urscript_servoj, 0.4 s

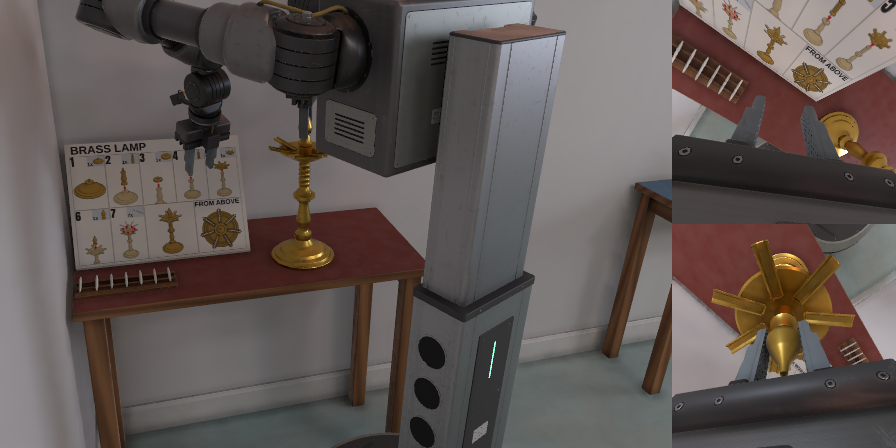R joints 105 10 -109 112 -70 8 151, 448 -70 1031, 0 0 -100, -64 77 0, 33. L joints 99 24 -118 110 -58 -20 -9, 547 158 965, 34 -7 -94, -4 -100 6, 42. Torso joints 816. Base. Camera -706 910 1496, 66 -62 -42, -67 -74 4
servoj([1.8395, 0.1666, -1.8979, 1.9482, -1.2140, 0.1466, 2.6374]) # right
rq_move(178) # right
servoj([1.7204, 0.4105, -2.0634, 1.9169, -1.0086, -0.3450, -0.1539]) # left
rq_move(158) # left
set_torso([0.816])
set_base([0.000, 0.000, 0.0000])

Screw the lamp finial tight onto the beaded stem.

servoj([1.8390, 0.1686, -1.8971, 1.9527, -1.2145, 0.1447, 2.6434]) # right
rq_move(148) # right
servoj([1.7206, 0.4102, -2.0633, 1.9177, -1.0092, -0.3455, -0.1529]) # left
